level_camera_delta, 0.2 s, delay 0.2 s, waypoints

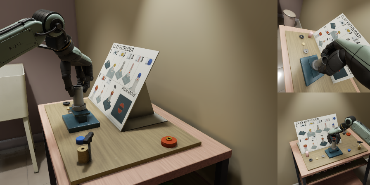R -227 228 799, 1 100 0, 36 0 93, 40, tips 19 27 148, 31 85 150, 8 85 150, -13 48 79. Camera 376, 0 29 96, 100 1 0

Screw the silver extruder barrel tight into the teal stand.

R501500500499466501499t500500500i500499500m500500500r500500500
